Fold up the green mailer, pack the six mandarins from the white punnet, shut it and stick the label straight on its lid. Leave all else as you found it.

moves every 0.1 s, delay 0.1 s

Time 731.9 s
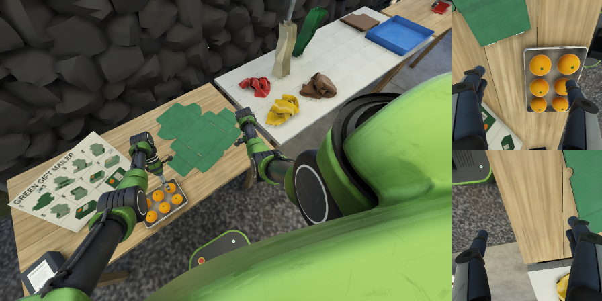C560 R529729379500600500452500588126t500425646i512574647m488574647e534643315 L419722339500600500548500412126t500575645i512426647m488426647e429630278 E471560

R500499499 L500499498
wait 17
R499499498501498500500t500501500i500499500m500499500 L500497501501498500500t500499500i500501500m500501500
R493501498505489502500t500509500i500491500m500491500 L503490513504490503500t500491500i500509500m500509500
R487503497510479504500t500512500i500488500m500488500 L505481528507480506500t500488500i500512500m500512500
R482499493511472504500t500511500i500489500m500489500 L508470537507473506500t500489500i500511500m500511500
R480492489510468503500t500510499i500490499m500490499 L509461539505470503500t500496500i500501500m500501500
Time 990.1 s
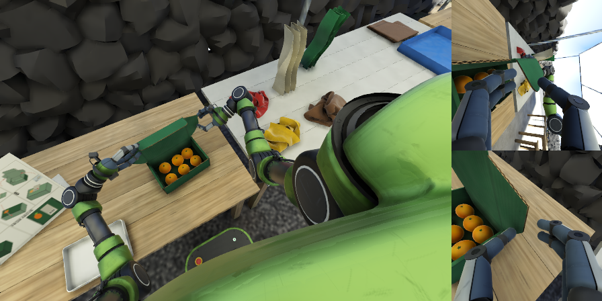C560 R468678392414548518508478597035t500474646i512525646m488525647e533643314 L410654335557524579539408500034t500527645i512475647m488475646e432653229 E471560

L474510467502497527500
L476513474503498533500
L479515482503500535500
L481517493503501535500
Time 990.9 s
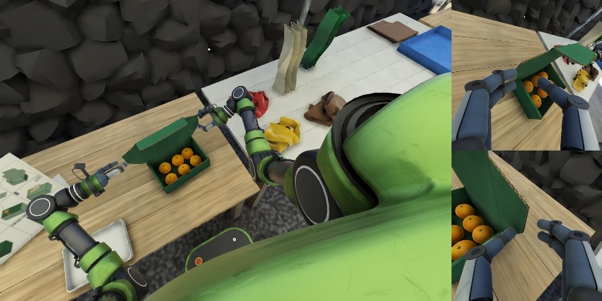C560 R468678392414548518508478597035t500474646i512525646m488525647e533643314 L395667327525552582593464494034t500526645i512475647m488475646e431653227 E471560

R503499498502499501500 L496522515501510533500
R503499498503499501500 L497522517499515530500
R502499499503499501500 L497519516498516526500
L498512510498512516500
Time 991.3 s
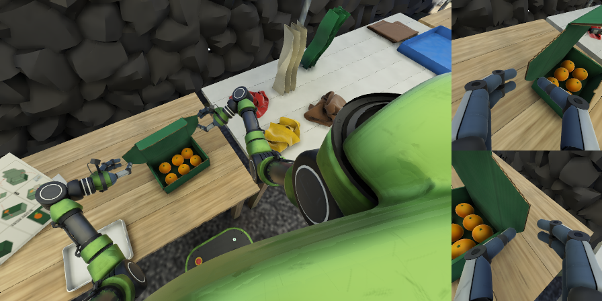C560 R468678392414547518507476597035t500474646i512525646m488525647e534643314 L394675333517559579598501478034t500526645i512475647m488475646e428652233 E471560

hold
hold
hold
hold
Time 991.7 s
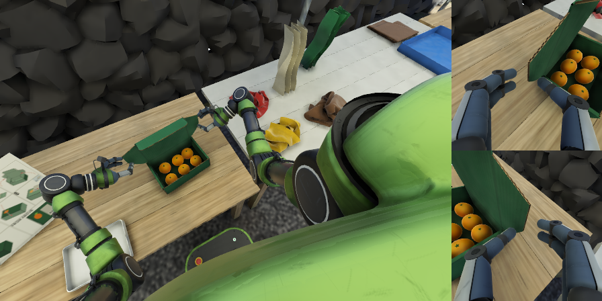C560 R469678392413546519507475597035t500474646i512525646m488525647e534643313 L393676334517561577596507473034t500526645i512475647m488475646e427652234 E471560

hold
R492499494498500499500 L508500507499500499500
R483499488496500499500 L515499513498501497500
R478499484495500499500 L520499517498501496500
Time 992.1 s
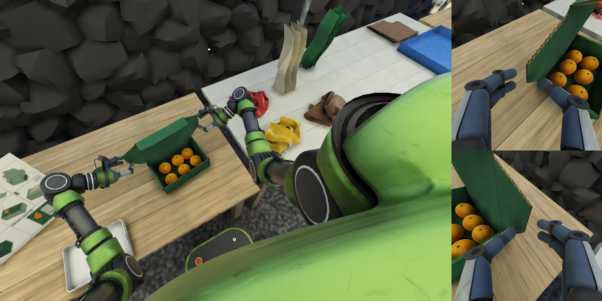C560 R466678390414547518507477597035t500474646i512525646m488525647e533644313 L396676336518562577596505473034t500526645i512475647m488475646e427651235 E471560

R479499485494502499500 L519499516497499494500
R484498487492508499500 L515499511496492492500
R490496490490515499500 L510497506495485490500
R497496492488522499500 L506496500493477488500
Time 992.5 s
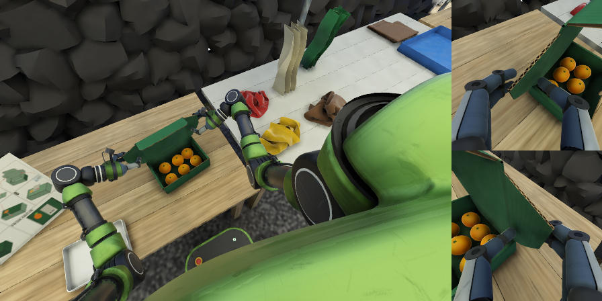C560 R460678386416551520515486598035t500474646i512525646m488525647e532646308 L401676341518564575598495481034t500526645i512475647m488475646e429652236 E471560

R501494495486528499500 L503495496492472487500
R504494495483531500500 L503496493492469485500
R505494493481532501500 L504496492493469483500
R505495491480531502500 L506497492495470482500
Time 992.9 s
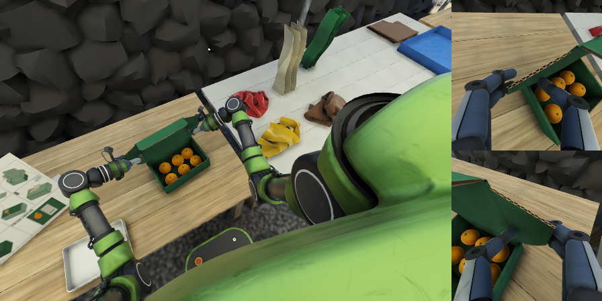C560 R461676385427557538549505587035t500473646i512525646m488525647e534651296 L402675340503570572596477518034t500526645i512475647m488475646e435654229 E471560

R504495490480531503500t500501500 L508497492497471483500
R504495489479531505500 L510497491498471483500
R504495487479531507500m500499499 L512497491500471482500
R503496485480531509500t500503499 L515497492502470481500
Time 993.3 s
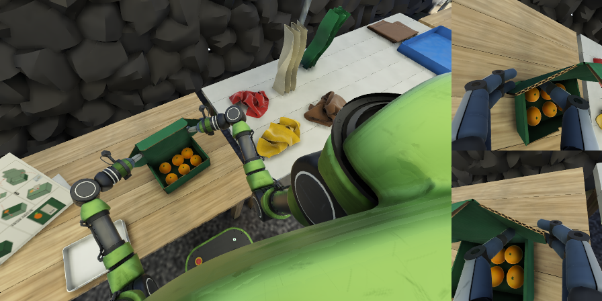C560 R462675382440565546574524563036t500472646i512525646m488526647e536653287 L404674337494573569579462547035t500527645i512475647m488473647e441655222 E471560

R502496485482529510500m500498499 L516498494504471482500t500499500m500502500
R501497488488520508500 L512498495503480488500m500503500
Rm500496499
Lm500505499
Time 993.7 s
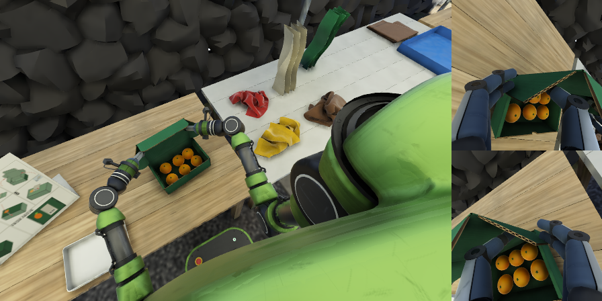C560 R463674378448569551585542531035t500474645i512525646m488528647e539655277 L408674336487572568553447566036t500527646i512475647m488472647e447655212 E471560

Rt500503500i500498500m500496499 Lm500506499
Rt500507498i500495499m500494498 L500499500501500500500t500498500
Rt500510497i500492498m500491498 Lm500506499
Rt500508497
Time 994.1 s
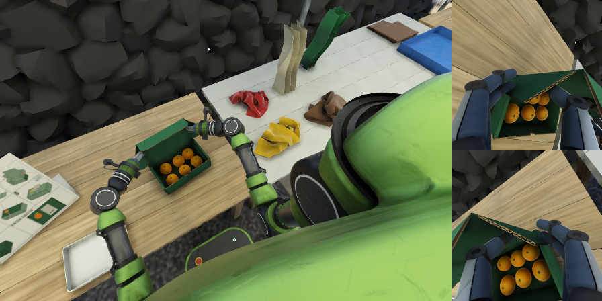C560 R463674378448568551585542531032t500476645i512523646m488527646e539655276 L408674336487572568553447566035t500527646i512475647m488473647e448655211 E471560

Rt500505499i500498500m500493499 Lm500506499
Rt500502500i500502501m500495499 Lt500498499m500507498
R501499500499501500500t500500501i500503501m500496500
Rt500499501i500503501m500497500
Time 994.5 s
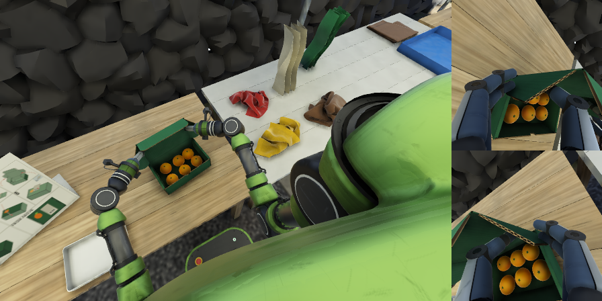C560 R463674378448569551585542531028t500478644i512520646m488526646e539655276 L408674336487572568553447566034t500526646i512475647m488474647e448655211 E471560

R501499500m500498500 Lm500507498
Ri500502500
Rt500499500i500502500m500499499
R501500499
hold
R500500498501498497500t500505498i500497499m500496499 L503499499499500504500t500499500i500505500m500501500
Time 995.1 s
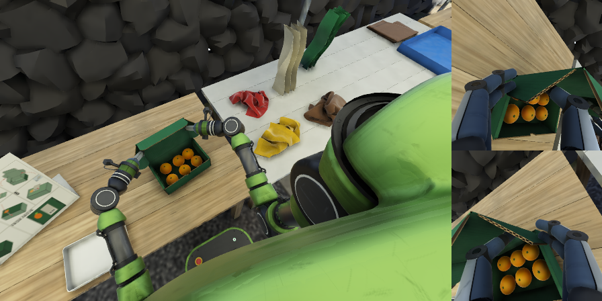C560 R463674378448569551585542530032t500476645i512523646m488526646e539655276 L408674336487572568553447566034t500526645i512475647m488475646e448655211 E471560

R499500495503494492500t500512496i500492498m500491498 L507500499496501512500t500501500m500500501
R499499493504491487500t500519493i500486496m500485496 L511500499495502519500i500505500
R499499492504489484500t500517494i500487496m500483495 L512500499494502523500t500501500i500505500m500501500
R499498492504490485500t500513496i500489497m500481494 L512500498494502522500i500505500m500502499
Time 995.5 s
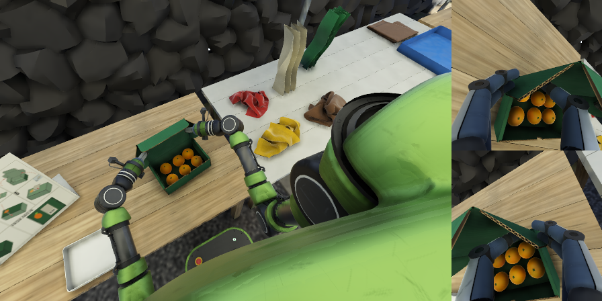C560 R462674377452572549587532538015t500486642i512514644m488523646e538655277 L410674336477572565561459567033t500527645i512480647m488472648e448655210 E471560

R499499492503491487500i500493498m500481494 L511500498495502519500i500505500
R499499493503493490500t500507498i500495499m500481494 L510499498497502514500i500506500
R498498493502496493500t500507498i500496499m500482494 L509499499499502510500i500506500m500502499
R498498493502498496500t500508498i500496500 L508498500500501506500i500506500m500502499
